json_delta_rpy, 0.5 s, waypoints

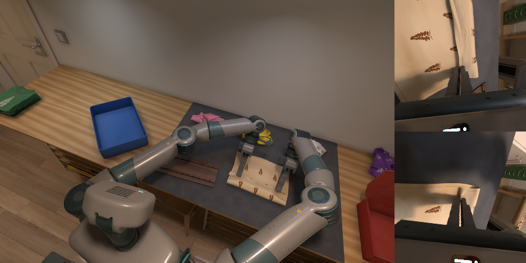R 612 -349 920, -54 -7 -84, -83 -12 54, 5. L 588 -160 921, -54 -8 -84, -83 -13 54, 5. Base. Camera -1 -242 1820, 59 33 -74, 52 -85 3

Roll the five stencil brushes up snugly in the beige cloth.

{"right": {"position": {"x": 1.4, "y": 0.1, "z": 3.1}, "rotation": {"roll": -0.3, "pitch": -0.2, "yaw": 0.0}, "grip": 0.15}, "left": {"position": {"x": 2.0, "y": 0.1, "z": 2.1}, "grip": 0.15}}
